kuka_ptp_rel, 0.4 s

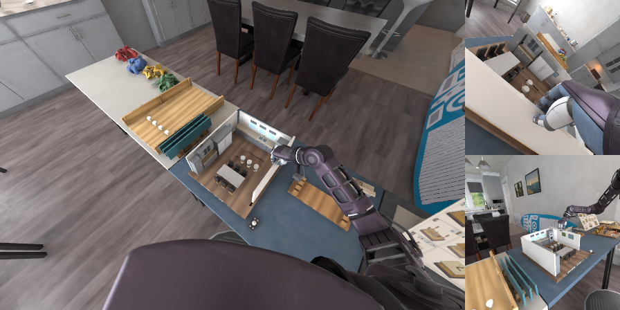R joints 22 39 -35 104 56 -58 -27, 471 -116 160, 13 1 -99, 52 85 8, 4, tips 13 30 104, 20 46 106, 5 47 105, -8 36 48, -18 34 44. Torso joints 787. Base. Head 10 58. Camera 119 9 734, 52 9 -85, 17 -98 0

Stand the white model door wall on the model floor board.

PTP_REL {A1 -0.21, A2 1.00, A3 -0.18, A4 0.25, A5 1.84, A6 0.14, A7 -2.07}
GRIP(0.0)
SET_thumb({thumb_x -0.6, thumb_y -5.0, thumb_z 2.5})
SET_index({index_x 0.0, index_y 1.3, index_z 0.5})
SET_middle({middle_x 0.0, middle_y 1.0, middle_z 0.8})
SET_ring({ring_x 0.1, ring_y -0.8, ring_z 1.1})
SET_little({little_x 0.8, little_y 0.0, little_z 1.5})
